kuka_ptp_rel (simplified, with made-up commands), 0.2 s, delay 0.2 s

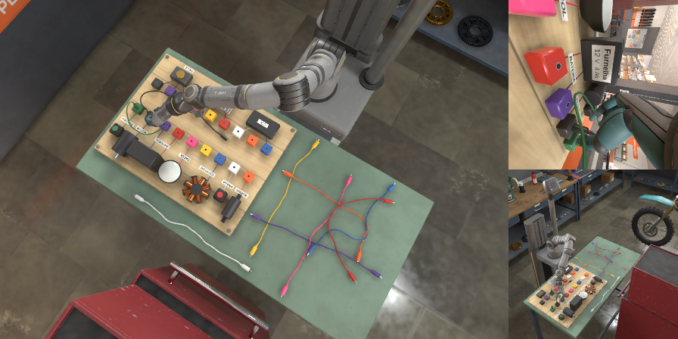R joints -5 54 -59 101 -40 -21 22, 476 -413 54, -6 -74 -67, 99 -13 5, 16, tips 12 19 104, 13 60 105, 5 37 61. Torso joints 531. Base. Camera 685 124 1159, -20 -12 -97, -53 85 0

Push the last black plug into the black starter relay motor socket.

PTP_REL {A1 -0.68, A2 -0.97, A3 -0.03, A4 0.35, A5 -0.36, A6 0.80, A7 -0.11}
GRIP(16.9)
